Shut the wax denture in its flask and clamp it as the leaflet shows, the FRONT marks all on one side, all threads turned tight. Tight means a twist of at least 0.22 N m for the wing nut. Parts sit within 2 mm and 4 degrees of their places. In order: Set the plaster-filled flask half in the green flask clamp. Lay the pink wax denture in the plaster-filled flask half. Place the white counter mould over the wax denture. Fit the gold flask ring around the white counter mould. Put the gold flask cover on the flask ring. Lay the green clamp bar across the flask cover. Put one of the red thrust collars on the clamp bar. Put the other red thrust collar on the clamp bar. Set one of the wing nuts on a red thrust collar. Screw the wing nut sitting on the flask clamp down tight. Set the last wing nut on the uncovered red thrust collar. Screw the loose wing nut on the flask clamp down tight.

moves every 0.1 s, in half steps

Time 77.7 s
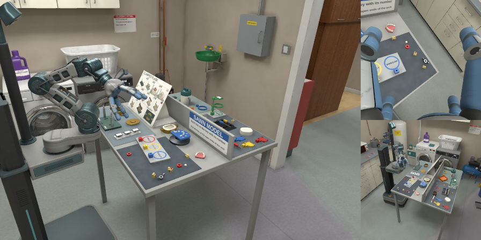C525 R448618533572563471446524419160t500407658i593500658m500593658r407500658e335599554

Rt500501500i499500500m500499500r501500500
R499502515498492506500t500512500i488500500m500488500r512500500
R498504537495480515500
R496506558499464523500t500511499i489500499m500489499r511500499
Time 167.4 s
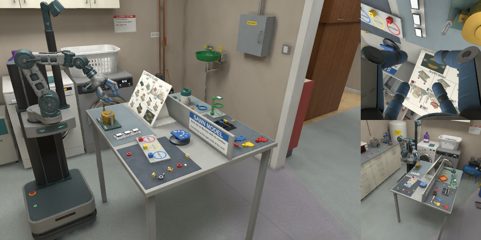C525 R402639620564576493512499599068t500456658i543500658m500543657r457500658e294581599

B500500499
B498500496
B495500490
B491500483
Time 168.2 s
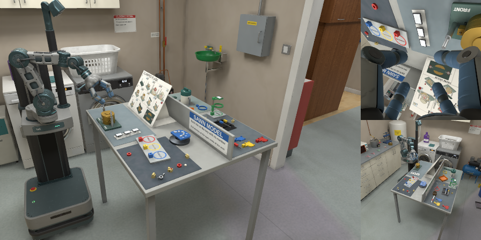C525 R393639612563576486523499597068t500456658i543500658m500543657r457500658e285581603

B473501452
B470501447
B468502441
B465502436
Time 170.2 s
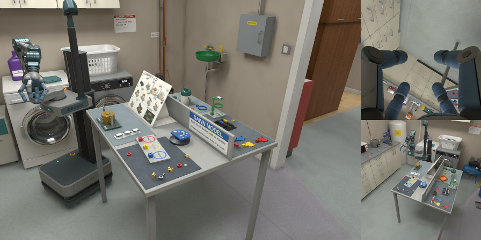C525 R291639603516576437597499523068t500456658i543500658m500543657r457500658e235581697

B465503437
B467503441
B470503447
R502500501 B473502453
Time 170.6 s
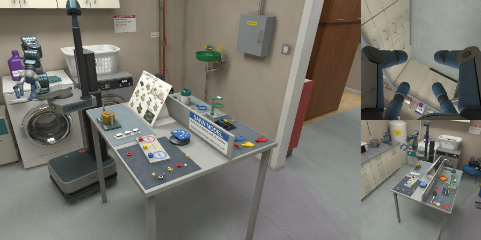C525 R273639614502576435600499502068t500456658i543500658m500543657r457500658e238581716

B476502460
B479502466
B483502472
R501500498 B487501479
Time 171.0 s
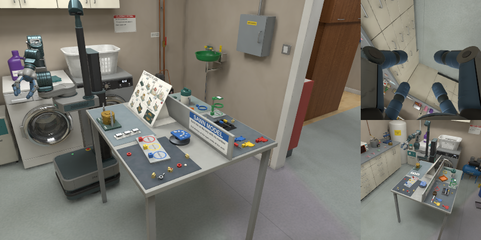C525 R266639621495576435600499491068t500457658i543500658m500543657r457500658e242581727

B490501484
R502500499 B494501489
hold
hold
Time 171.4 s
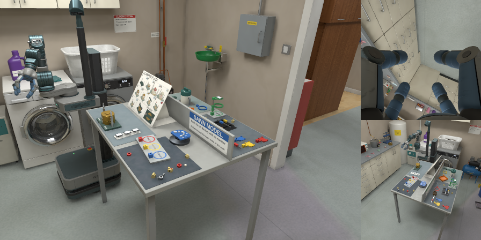C525 R266639623494576436599499489068t500457658i543500658m500543657r457500658e244581730

hold
hold
B500500500
B497500500
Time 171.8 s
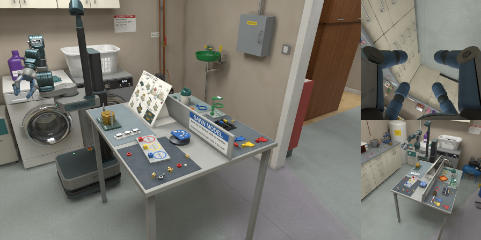C525 R265639623494576436599499489068t500457658i543500658m500543657r457500658e244581730

B491500500
B484500500
B477500503
B471500505
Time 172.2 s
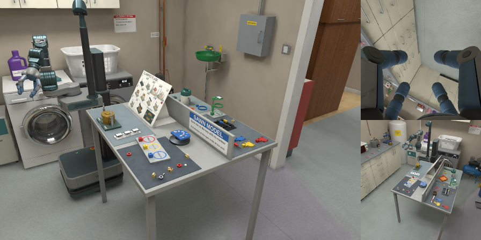C525 R270639627493576436599499488068t500457658i543500658m500543657r457500658e249581734

B465499506
B459499505
B453499503
B448499502
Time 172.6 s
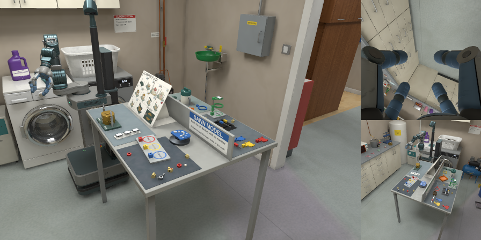C525 R285639638493576436599499487068t500457658i543500658m500543657r457500658e263581744

B444499501
B440499500
B436499498
B433499497
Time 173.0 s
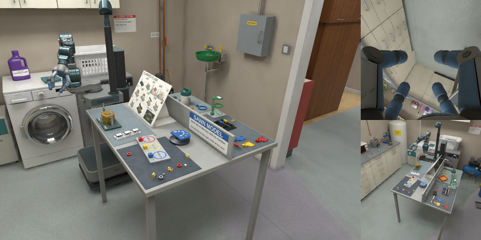C525 R307639653493576436599499487068t500457658i543500658m500543657r457500658e285581759

B431499496
B430499495
B429499494
B428499494
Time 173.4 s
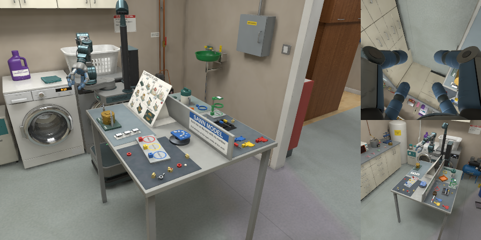C525 R332639670492576436599499486068t500457658i543500658m500543657r457500658e311581776

B428499494
B429500493
B431500493
B433500495
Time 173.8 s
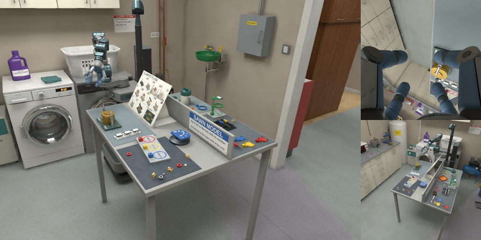C525 R356639687491576436599499485068t500457658i543500658m500543657r457500658e337581794

B436500496
B440500495
B444500496
B449500497
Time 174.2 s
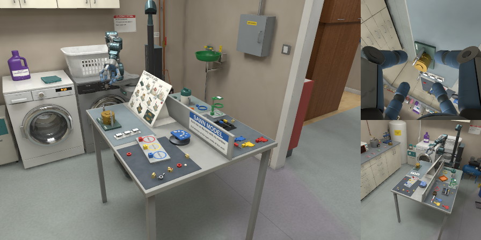C525 R377639701490576436599499483068t500457658i543500658m500543657r457500658e359581808

B454500497
B459500497
B465500497
B471500498
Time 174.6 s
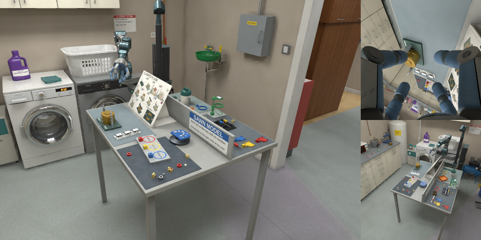C525 R391639711490576436598499483068t500457658i543500658m500543657r457500658e375581818

B478500498
B484500499
B491500500
hold
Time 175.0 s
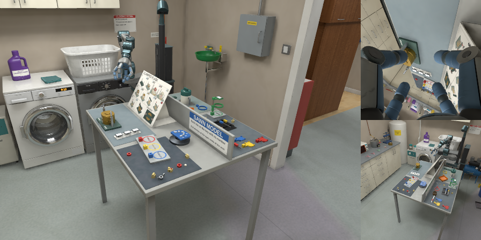C525 R396639714489576436598499482068t500457658i543500658m500543657r457500658e381581822

hold
R500472500502500500500 B500500500
R506440503504498501500
R517412507506492503500
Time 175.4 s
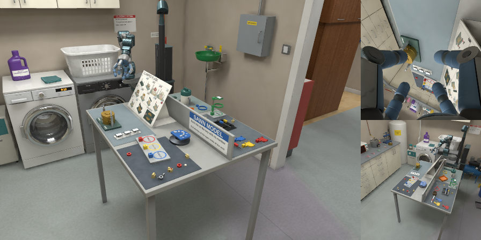C525 R396631714490577438599500483068t500456658i543500658m500543657r457500658e381581822

R528402511505486505500
R549404521504478509500
R566416531504472513500
R582436538501464514500
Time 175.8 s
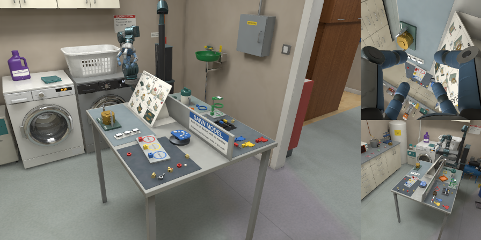C525 R405614718494578438600505498068t500457658i543500658m500543657r457500658e383581818

R594454540501458514500
R604472534501452516500
R610486521501450518500
R613496515499450518500
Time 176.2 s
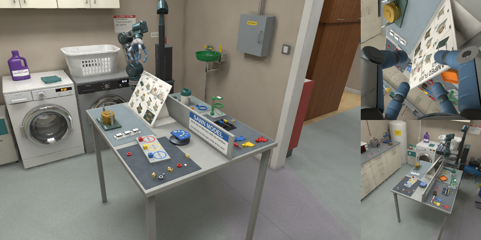C525 R429607725508579439592518535068t500457658i543500658m500543657r457500658e388582808

R612500519499452516500
R609502525497452514500
R606508530497454514500
R602524533496456511500
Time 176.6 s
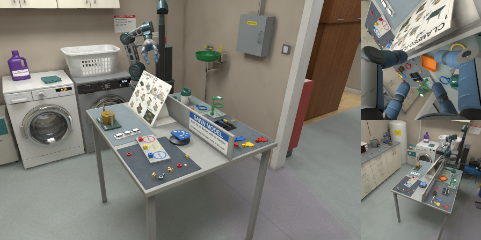C525 R452608731519579442573528563068t500457658i543500658m500543657r457500658e394581802

R597540536496458509500
R583558536497464507500
R568576537499468508500
R551588542502472509500
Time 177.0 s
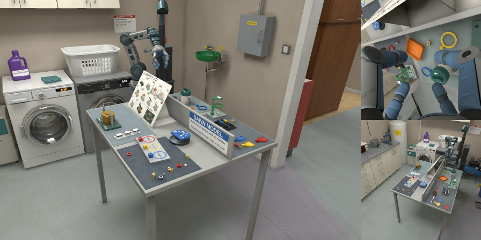C525 R468619737527579445555534576068t500457658i543500658m500543657r457500658e392582800

R532594547510478510500
R512594553522484514500
R500592555532488522500
R503598537545490531500
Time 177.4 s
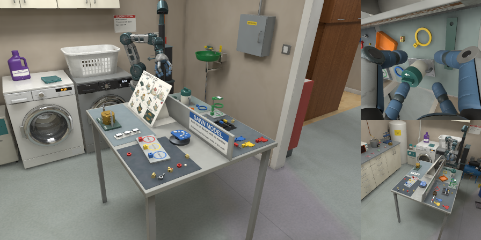C525 R473642749522590463539527588068t500457658i543500658m500544657r457500658e393582800

R512606514555490535500
R512612500553494532500
R509614498544496527500
R504612501528498515500
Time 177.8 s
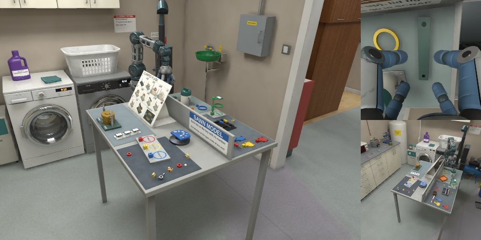C525 R475665751501600496531503595068t500457658i543500658m500544657r457500658e415578794

R502610500513498507500
R498592502
R498568500502500498500
R498538500
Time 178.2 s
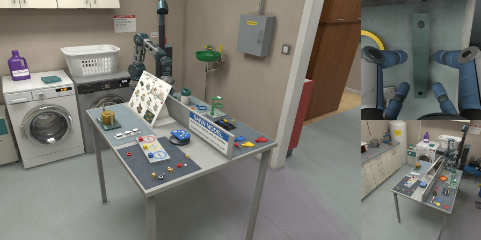C525 R475683752499600500530500596068t500457658i543500658m500544657r457500658e424580787

hold
hold
hold
hold
R500512500
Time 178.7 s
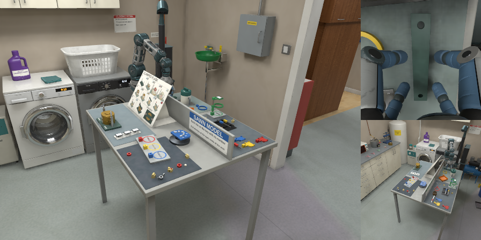C525 R475683751500600500530500595068t500457658i543500658m500544657r457500658e424580786

R500524500
R500528500
R500524500
R498514502
